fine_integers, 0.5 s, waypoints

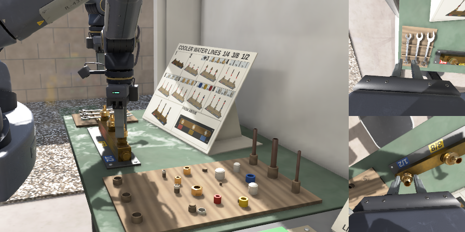R 381 34 860, 0 0 -100, 37 93 0, 37. L 409 492 950, 0 0 -100, 0 -100 0, 24. Base. Camera 195 -843 1131, 34 91 -26, 94 -35 1
38064,3431,85951,5857,30857,-24,3685,40874,49208,95028,31390,-16,-66,2371,0,0,0

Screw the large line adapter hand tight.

38091,3470,85955,-5244,30997,-48,3685,40880,49226,95010,31400,-15,-68,2371,1,-13,-2
